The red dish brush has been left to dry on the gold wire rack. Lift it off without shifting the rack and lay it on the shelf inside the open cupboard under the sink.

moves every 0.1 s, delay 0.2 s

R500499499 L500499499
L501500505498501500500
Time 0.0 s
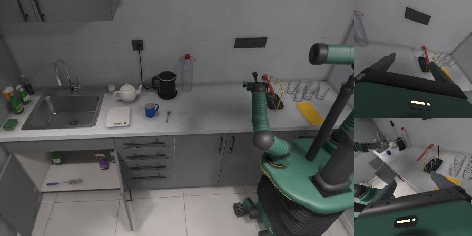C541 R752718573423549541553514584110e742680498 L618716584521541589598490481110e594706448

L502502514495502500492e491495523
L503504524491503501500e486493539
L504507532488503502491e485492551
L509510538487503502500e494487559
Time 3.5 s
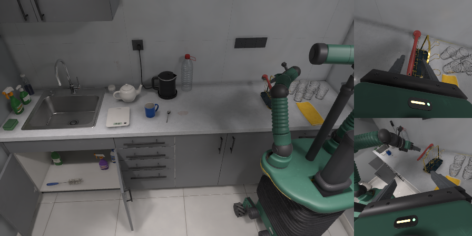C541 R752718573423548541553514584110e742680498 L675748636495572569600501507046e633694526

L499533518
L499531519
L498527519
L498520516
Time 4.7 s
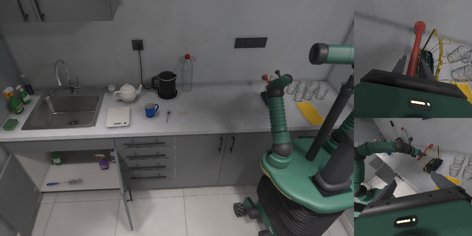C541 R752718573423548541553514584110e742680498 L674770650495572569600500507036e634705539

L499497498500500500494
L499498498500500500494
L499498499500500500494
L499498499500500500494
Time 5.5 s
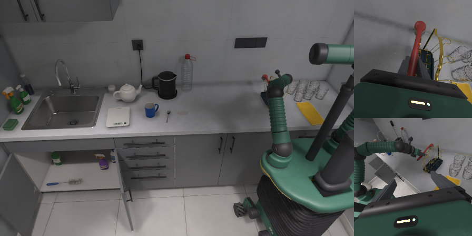C541 R752718573423548541553514584110e742680498 L674770650495572569600500507024e634705539

L497482496
L496473494
L494467491
L486466484499501500500
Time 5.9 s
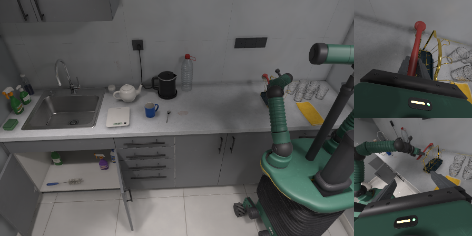C541 R752718573423548541553514584110e742680498 L674765649495572570600500507024e633703537

L478470474499502500500
L471479465499503499500
L466488459499504499500
L463494456498504500500
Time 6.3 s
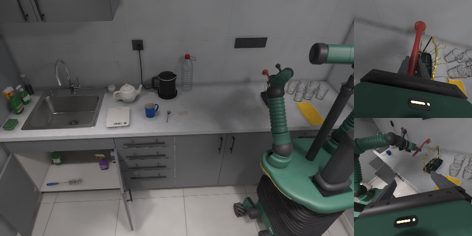C541 R752718573423548541553514584110e742680498 L668753641497572569600500505024e627694525

L464497456498504500500
L466498458497504500500
L467499460497504500500
L466499459497504500500e472499461
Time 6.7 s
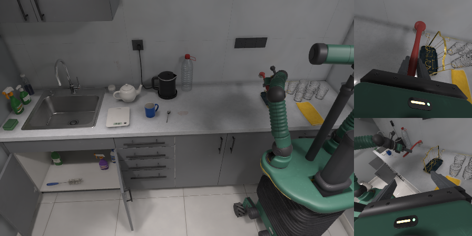C541 R752718573423548541553514584110e742680498 L651751622502573568600500498024e622685504

L464499458498504500500e458508462
L463496457499504500500
L464496457499504500500
L468496461498503500500
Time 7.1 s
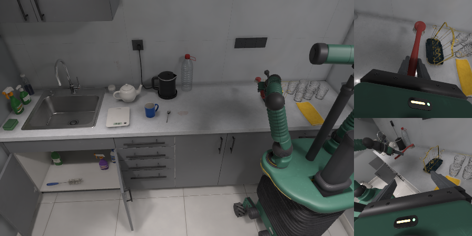C541 R752718573423548541553514584110e742680499 L639751607505575566600500493024e608687487

L473497466498503500500
L478498473
L483498479e486513478
L490498487e493507486
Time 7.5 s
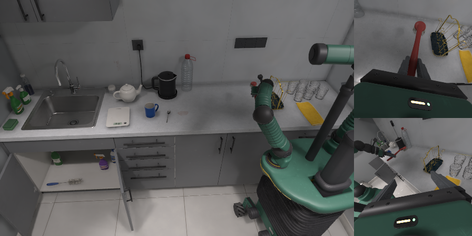C541 R752718573423549541553514584110e742680498 L627749592508576564599500488024e595695473

L496498494500501500500e497503495
hold
hold
hold
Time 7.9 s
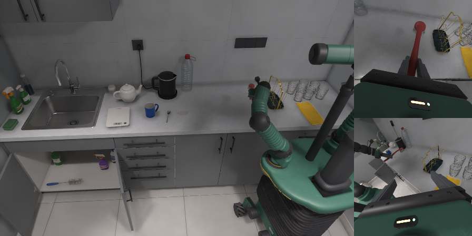C541 R752718573423549541553514584110e742680498 L623749587508576564599500487024e593697470

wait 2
L501499499
hold
L501498499
hold
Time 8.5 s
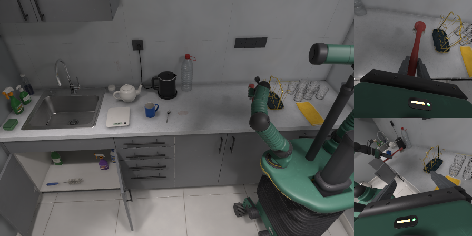C541 R752718573423549541553514584110e742680498 L623749588508576564599500487024e593697470

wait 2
B499503500
B499508500
B498514500
B497519500
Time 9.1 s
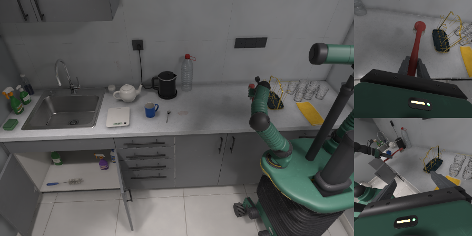C541 R752718573423548541553514584110e741680498 L623749587508577564599500487024e592697469

B496523500
B495528500
B494532500
L499499499 B494536500
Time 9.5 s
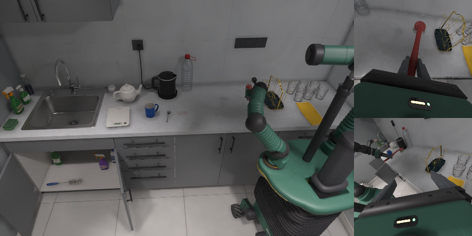C541 R743718569423548541553514584110e732680494 L615749584508576564599500487024e582697465

B493540499
B493545499
B492549500
B491552500
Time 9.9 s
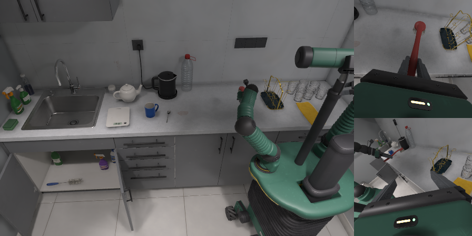C541 R728718563423548541553514584110e715680487 L600749578508577564599500487024e566697459

B490555500
B490558500
B490562500
B490564499
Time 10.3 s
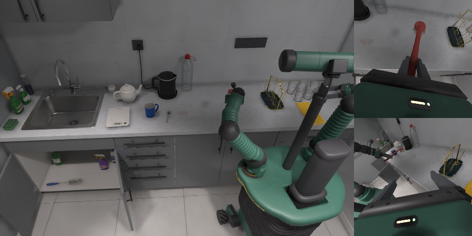C541 R706718554423548541553514584110e693680478 L578749569508576564599500487024e544697450

B489566499
B488568500
B488571500
B488572500
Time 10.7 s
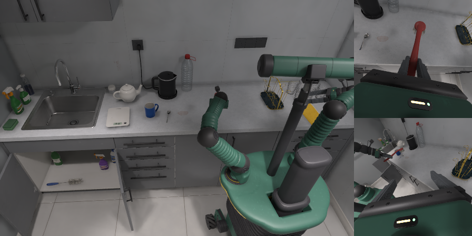C541 R680718543423548541553514583110e666680467 L551750558508577564599500487024e517697439

B488572500
B488573500
B488574499
B487574499
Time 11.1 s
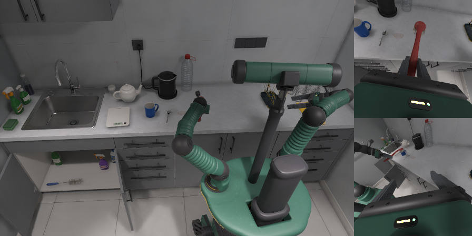C541 R650718531423548541553514583110e636680455 L522749546508576564599500487024e487697427

B487573500
B488573500
B488572500
B488571499
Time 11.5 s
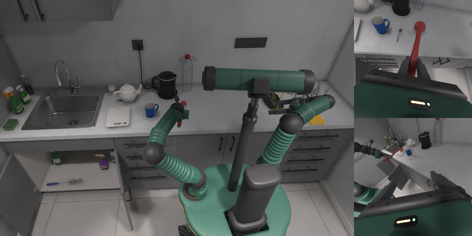C541 R620718518423548541553514583110e606680443 L492749534509576564599500487024e457697415

B488570499
B489568500
B489565500
B489563500
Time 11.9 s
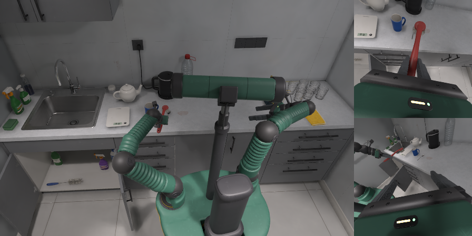C541 R591718507423549541554514583110e578680431 L463749522509576564599500487024e428697403

B490560500
B491557500
B491554499
B491551499
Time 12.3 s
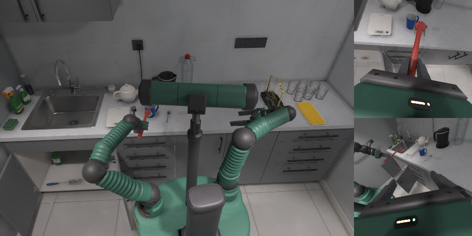C541 R565717496423549541554514583110e553680421 L437749512509576564599500487024e403697393

B492547500
B493543500
B493539500
B494534500
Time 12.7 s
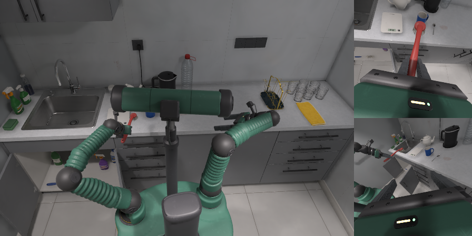C541 R545717488423549542554514583110e533680413 L416749504509576564599500487024e384697386

B495530500
B496525500
B496521500
B497516500
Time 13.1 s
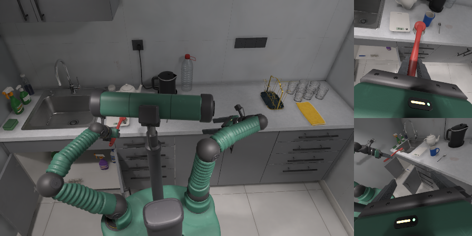C541 R531717482423549542554514583110e521680408 L403749498509576564599500487024e371697381

B498512500
B499506500
B500503499
B500504497
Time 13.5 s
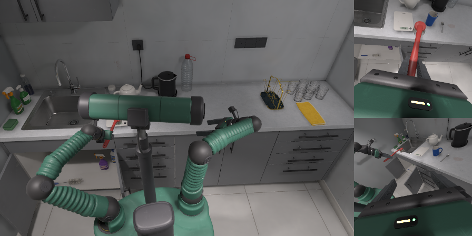C541 R525717480423549542554514583110e515680406 L397749496509576564599500487024e366697378

B499510493
B497517489
B496524485
B495529482
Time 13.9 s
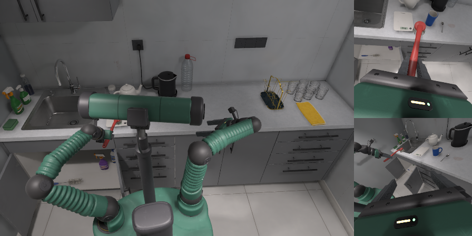C541 R526718479423548543555514582110e512680403 L397749497509577564599500485024e362697379

B495535478
B495540474
B494545471
B493549468
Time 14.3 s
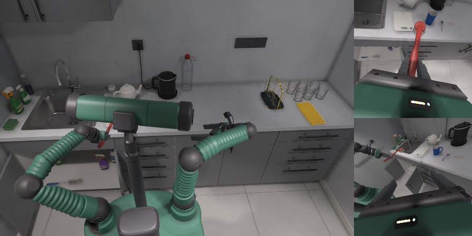C541 R516718468427548548561514578110e499680395 L389749495514576563598500478024e347697381

B493554465
B492558462
B492561460
B492565458
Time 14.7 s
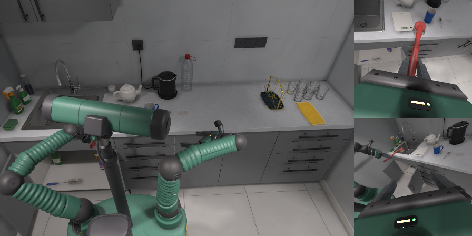C541 R502718455432548555568514572110e477680384 L379749495520577561595500468024e326697385

B492568456
B491570455
B491571454
B491572453
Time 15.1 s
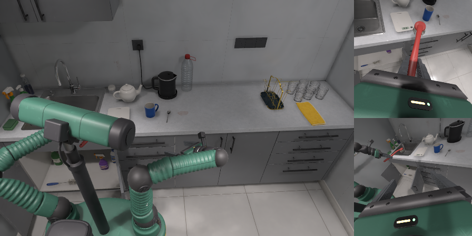C541 R486718442439548563576514563110e449680373 L368749496527577558590500457024e299697395

B491573453
B491573453
B492572453
B492571454
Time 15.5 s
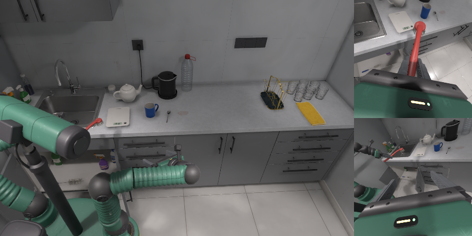C541 R463718429449548571584514552110e417680366 L354749499535576554584500445024e272697409

B491569455
B491567457
B492564459
B493561460
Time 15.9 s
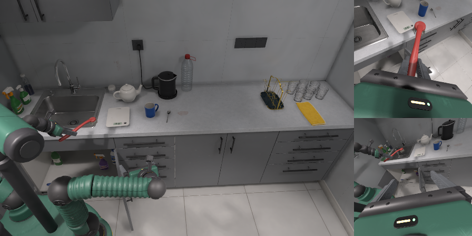C541 R439718420459548577591514539110e386680364 L341750504543576548575500434024e247697426

B493558462
B493554465
B493549468
B494544471
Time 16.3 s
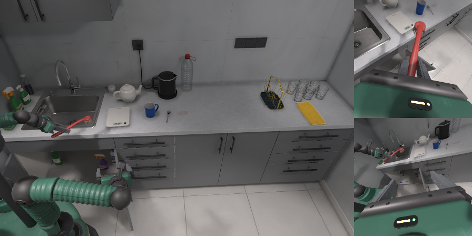C541 R418718415469549582595514528110e360680365 L331750510548576543567500426024e229697443

B494539475
B495534479
B496528482
B497522485
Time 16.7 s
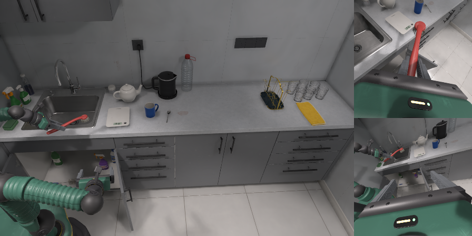C541 R401717413476549584597514520110e342680368 L323750515552576538560500420024e218697455

B497516489
B498510494
hold
hold
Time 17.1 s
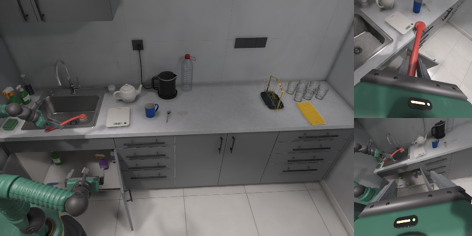C541 R395717412479549585598514516110e334680369 L320750518553576536557500418024e213697461

hold
B503498500
B512490500
B522482501
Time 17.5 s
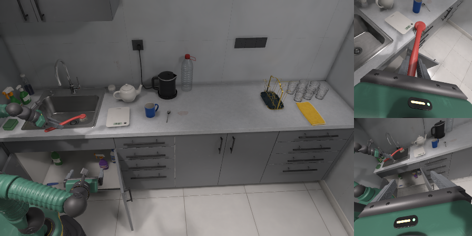C541 R396718412479549585598514516110e335680369 L321749517553576537557500418024e214697461

B525479501
B518484501
hold
hold
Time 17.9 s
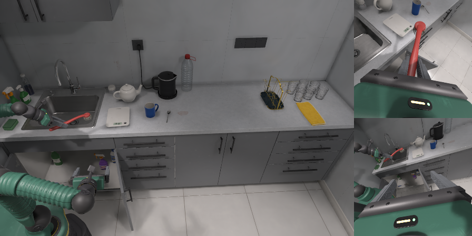C541 R407718416479549585598514516110e346680373 L332750521553577536557500418024e225697464

hold
hold
hold
hold
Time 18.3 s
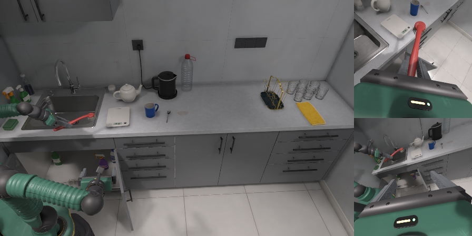C541 R407717414479548585598514517110e345680372 L332749520553576537557500418024e224697464

hold
hold
hold
hold
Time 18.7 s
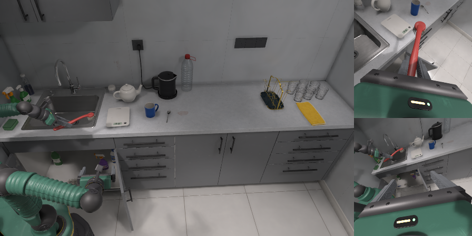C541 R408718415479549585598514517110e346680372 L333749520553576537557500418024e225697464

hold
R499500499 L499500499
R499503499e500504500 L499502499e500504500
R499506499e500508500 L499506499e500508500
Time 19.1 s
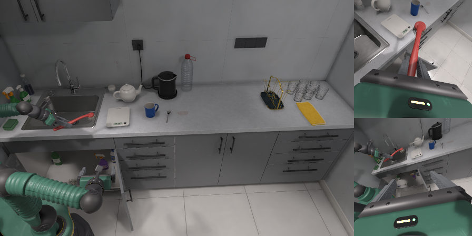C541 R408718415479549585598514517110e346680372 L332750521553576537557500418024e225697464

R500509499e500512500 L500509499e500512500
R500512499e500515500 L500512500e500514500
R499516499e500518500 L500515500e500518500
R499519499e500520500 L499519499e500521500
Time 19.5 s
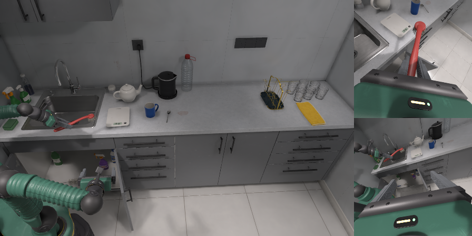C541 R408721415479549585598514517110e346684372 L332753520553576537557500418024e225702464

R499522500e500521500 L499522499e500522500
R499525500e500521500 L499524499e500521500
R499524499e500521500 L499524499e500521500
R500521499e500521500 L500521499e500521500
